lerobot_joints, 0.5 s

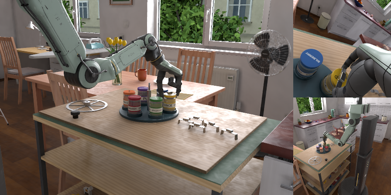R joints -2 22 87 -18 -77 29, 720 -21 115, 0 0 -100, 88 -48 0, 37, tips 18 19 148, 19 95 150, 8 54 76, -13 52 68. Torso joints 771. Base. Camera -305 -811 457, 71 65 -27, 67 -74 1
{"j1.pos": -2.2, "j2.pos": 22.4, "j3.pos": 87.3, "j4.pos": -18.3, "j5.pos": -77.4, "j6.pos": 29.4, "grip.pos": 32, "thumb_x.pos": 18.2, "thumb_y.pos": 18.7, "thumb_z.pos": 148.5, "index_x.pos": 18.5, "index_y.pos": 94.7, "index_z.pos": 149.8, "middle_x.pos": 8.2, "middle_y.pos": 54.3, "middle_z.pos": 75.5, "ring_x.pos": -13.4, "ring_y.pos": 52.1, "ring_z.pos": 67.8, "t1.pos": 771.5, "forward.pos": 0.0, "left.pos": 0.0, "turn_left.pos": 0.0}

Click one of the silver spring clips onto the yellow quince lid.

{"j1.pos": -2.2, "j2.pos": 22.7, "j3.pos": 88.4, "j4.pos": -18.2, "j5.pos": -78.7, "j6.pos": 29.0, "grip.pos": 18, "thumb_x.pos": 22.4, "thumb_y.pos": 56.8, "thumb_z.pos": 138.5, "index_x.pos": 24.5, "index_y.pos": 55.7, "index_z.pos": 139.9, "middle_x.pos": 8.2, "middle_y.pos": 54.4, "middle_z.pos": 75.5, "ring_x.pos": -13.4, "ring_y.pos": 52.2, "ring_z.pos": 67.8, "t1.pos": 771.8, "forward.pos": 0.1, "left.pos": 0.0, "turn_left.pos": 0.0}
